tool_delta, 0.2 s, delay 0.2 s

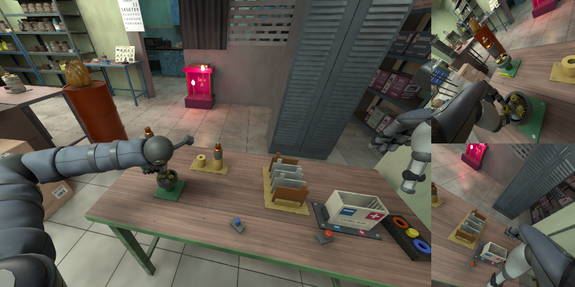R 330 202 217, 0 100 0, 34 0 94, 96, tips 15 -12 123, 21 106 124, 4 106 125, -13 107 122, -28 104 102. L -203 442 403, 0 100 0, 66 1 -75, 9, tips 15 -31 124, 15 -64 125, 7 -45 62, -10 -43 56, -22 -41 51. Camera 540, 0 59 81, 100 0 0

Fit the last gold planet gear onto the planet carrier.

R500500500 L500500506500500500491t502482494i503517494m500500500r500500500l500500500
